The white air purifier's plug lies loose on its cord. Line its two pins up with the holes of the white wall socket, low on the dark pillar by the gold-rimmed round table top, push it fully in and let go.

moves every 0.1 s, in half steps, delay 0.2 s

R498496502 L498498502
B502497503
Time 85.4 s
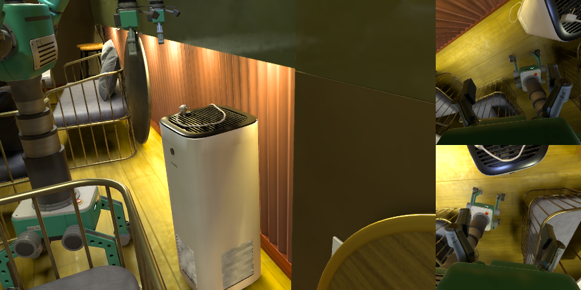C522 R426536543500600500515500401116e371443489 L432538644500600500515500401116e356444654

B508488510
B515476521
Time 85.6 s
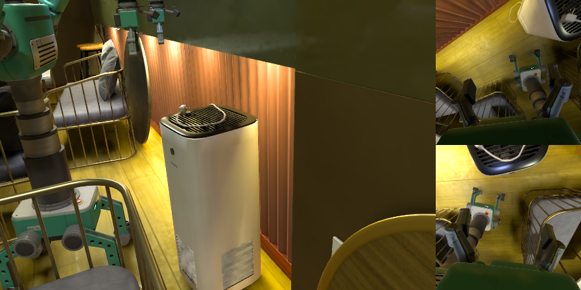C522 R426536543500600500515500401116e372443489 L432538644500600500515500401116e357444654

B523465530
B529456538
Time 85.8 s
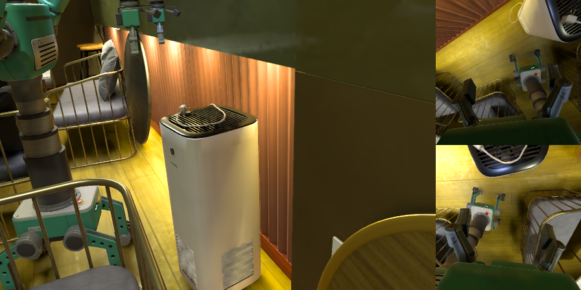C522 R430535544500600499518499402116e378443487 L433538646500600499518499402116e358444652

B533451543
B535449546
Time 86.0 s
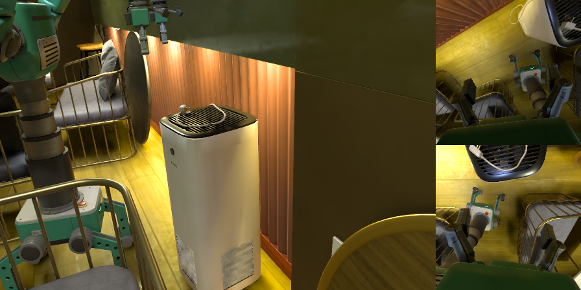C522 R439535542500600500523500403116e390443483 L437538644500600500523500403116e362444646

B536450546
B533454542
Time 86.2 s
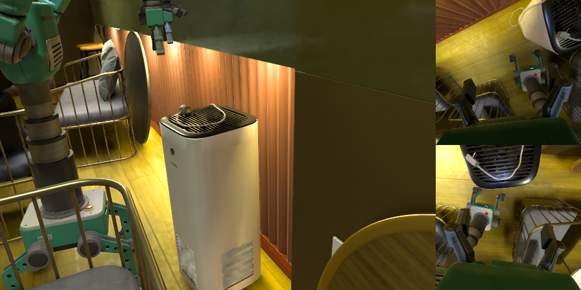C522 R451536540500600500530500405116e406443478 L442538641500600500530500405116e366444639

B528460537
B522468529
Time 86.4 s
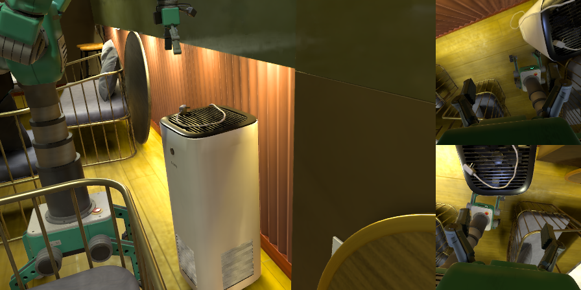C522 R463536540500600500536500407116e421443477 L447538640500600500536500407116e371444635

B515478520
B507490510
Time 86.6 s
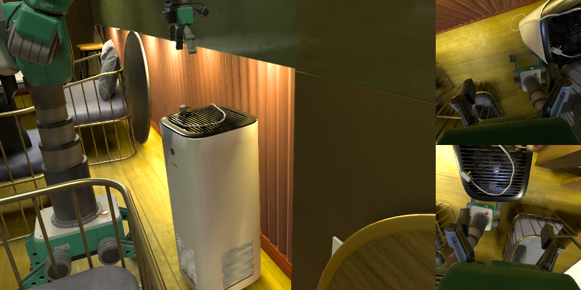C522 R470536541499600500540501408116e432443476 L450538640500600500540501408116e374444631

hold
R492494505
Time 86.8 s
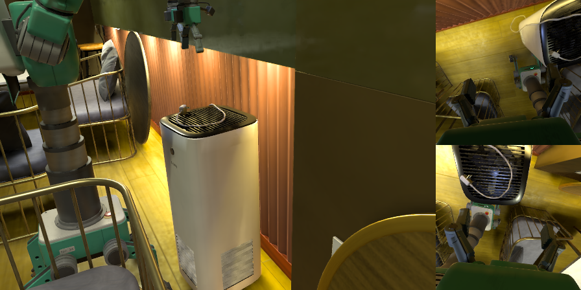C522 R473536541499600500542500409116e435442477 L451538640499600500542501409116e375444631

hold
hold
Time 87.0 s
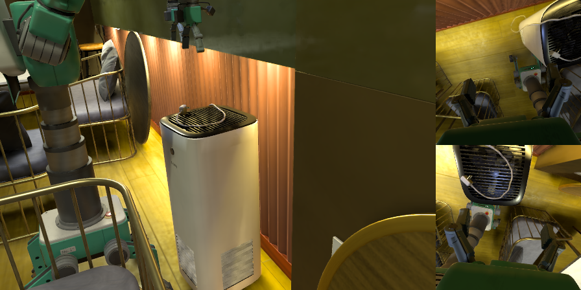C522 R472536543500600500542500409116e435442477 L450538642500600500542500409116e375444631

hold
hold
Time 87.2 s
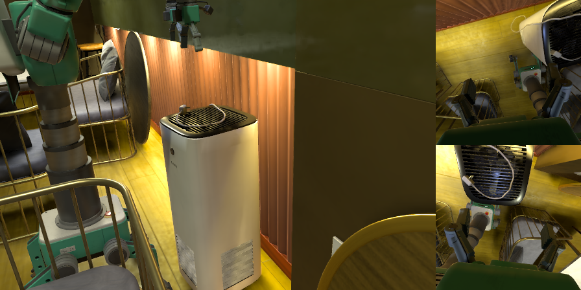C522 R472536543500600500542500409116e435442477 L450538642500600500542500409116e375444631

hold
hold
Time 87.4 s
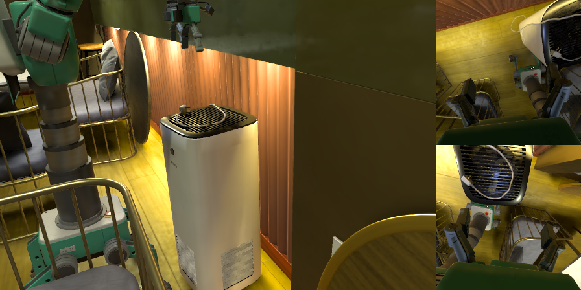C522 R472536542500600500542500409116e435443476 L450538641500600500542500409116e375444630

hold
hold
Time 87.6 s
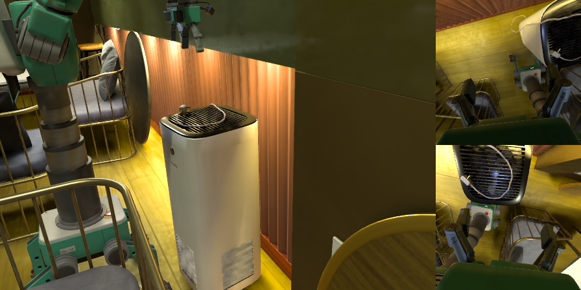C522 R473536542500600500542500409116e435443475 L451538641500600500542500409116e375444630

Re521518489
Re539536469
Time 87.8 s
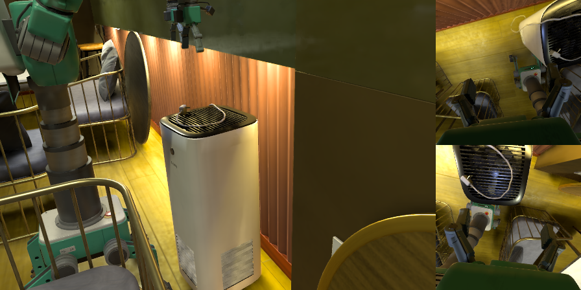C522 R473536542500600500542500409116e435443476 L451538641500600500542500409116e375444630

Re550548461
Re550554461
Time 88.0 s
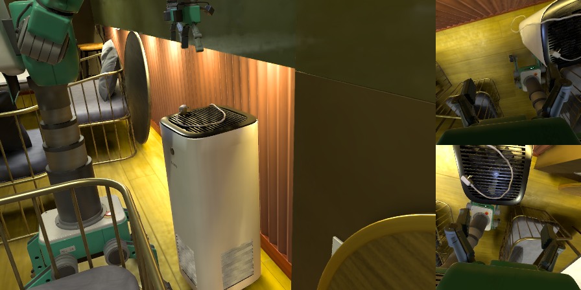C522 R472536542500600500542500409116e439446472 L450538641500600500542500409116e375444630

Re549558465
Re548560468
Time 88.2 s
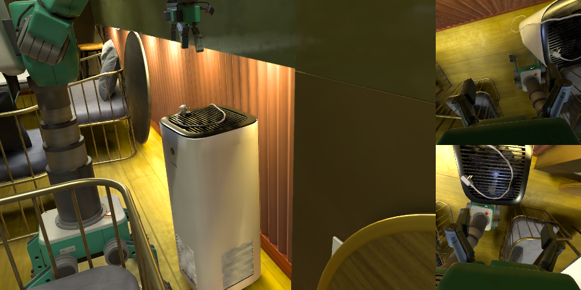C522 R473536542500600500542500409116e444451468 L450538641500600500542500409116e375444630

Re546562474
Re544562478
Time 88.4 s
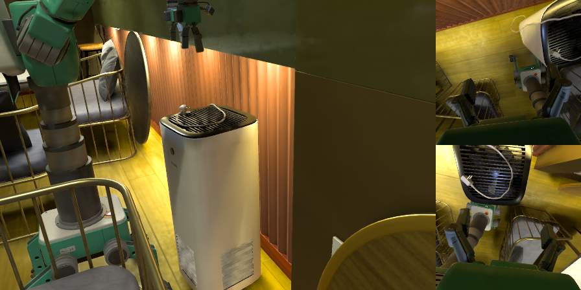C522 R473536542500600500542500409116e449457464 L450538641500600500542500409116e375444630

R493498506501502498460e531546490 L484498503
R488498515500506494460e514516507 L464498506
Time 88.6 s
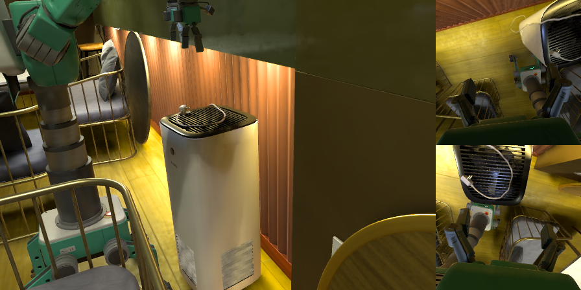C522 R473536542500600500542500409116e453464461 L450538641500600500542500409116e375444630

R480496527500510487460 L435498510
R473494539502514484500 L412496515
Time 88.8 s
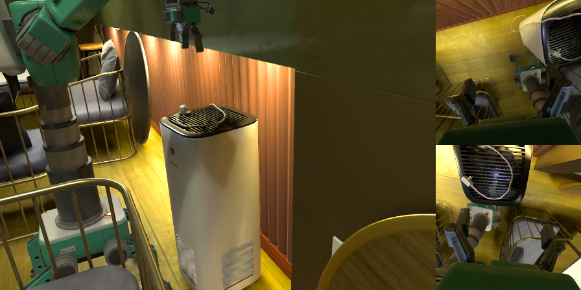C522 R472536543502600500540500408116e455466461 L448538641500600500542500409116e373443630

R470496548503518480462 L398496518
R465496555503522475500e483462564 L393496518
